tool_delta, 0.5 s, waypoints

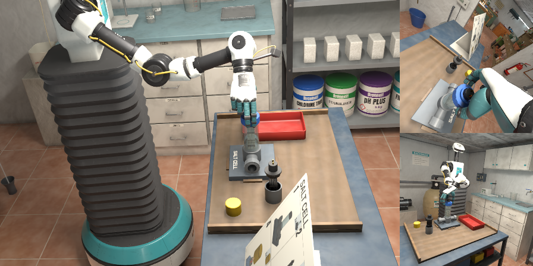R 82 749 1185, 1 100 0, -7 0 -100, 64, tips 15 8 125, 24 86 126, 6 86 126, -10 41 66, -21 40 59. Base. Camera 949, -6 56 83, 100 10 0

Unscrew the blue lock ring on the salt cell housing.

R499499499499499528501t500500500i500501500m500500500r500500500l500500500 B500500500
